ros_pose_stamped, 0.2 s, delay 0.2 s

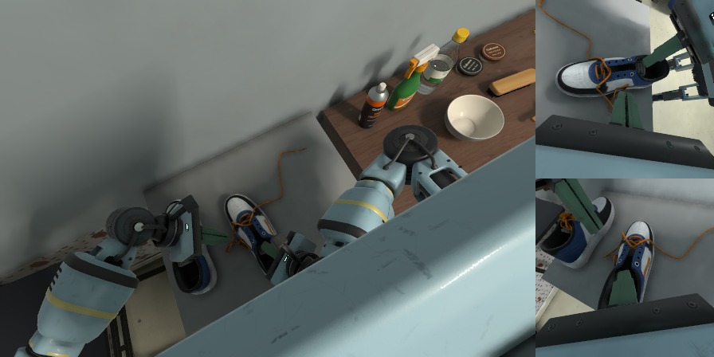R 388 -8 116, 64 28 -72, 40 -92 0, 0. L 468 67 137, -39 -47 -79, -91 35 23, 2. Base. Camera 307 -37 744, 33 -11 -94, -59 -80 -11
right_pose: {position: {x: 0.3879, y: -0.0085, z: 0.1158}, orientation: {x: -0.908, y: -0.188, z: -0.367, w: 0.076}}
right_gripper: {position: 0.0000}
left_pose: {position: {x: 0.4683, y: 0.0667, z: 0.1373}, orientation: {x: 0.563, y: -0.761, z: 0.078, w: 0.314}}
left_gripper: {position: 0.0020}
base: {forward: 0.0000, left: 0.0000, turn_left: 0.000}

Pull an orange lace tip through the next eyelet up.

right_pose: {position: {x: 0.3876, y: -0.0081, z: 0.1162}, orientation: {x: -0.908, y: -0.188, z: -0.367, w: 0.076}}
left_pose: {position: {x: 0.4674, y: 0.0672, z: 0.1372}, orientation: {x: 0.560, y: -0.762, z: 0.079, w: 0.316}}
left_gripper: {position: 0.0420}
